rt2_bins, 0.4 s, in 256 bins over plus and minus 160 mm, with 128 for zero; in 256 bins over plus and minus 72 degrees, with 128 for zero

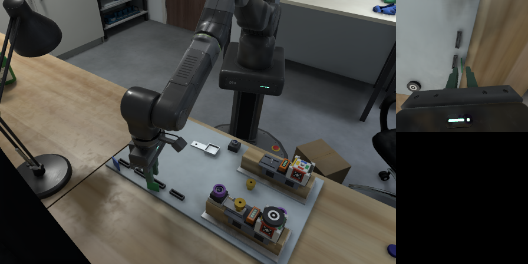R 722 -219 831, 0 0 -100, 100 -9 0, 18. Base. Camera 1187 1 1425, -73 -15 -66, -22 98 2

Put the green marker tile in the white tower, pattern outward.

0 128 128 122 128 128 127 213 128 128 128
